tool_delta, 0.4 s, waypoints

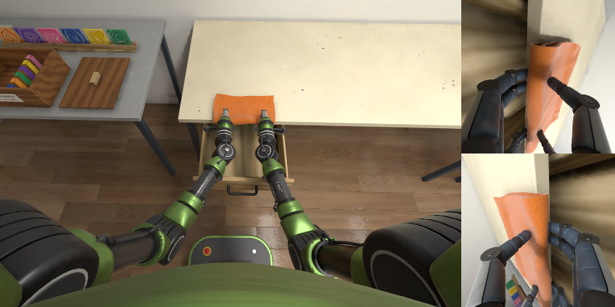R 139 790 562, 2 64 76, -2 76 -64, 25, tips 0 -20 146, 12 22 147, -12 22 147. L -21 789 565, 2 64 77, 2 -77 64, 28, tips 0 24 145, 12 -22 147, -12 -22 147. Base. Head 0 63. Camera 1602, 0 89 45, 100 0 0

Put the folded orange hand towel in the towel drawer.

R499500495499500500484t500509500i500492500m500491500 L501500495500500500487t500494500i500508500m500508500 B501500500 E501500
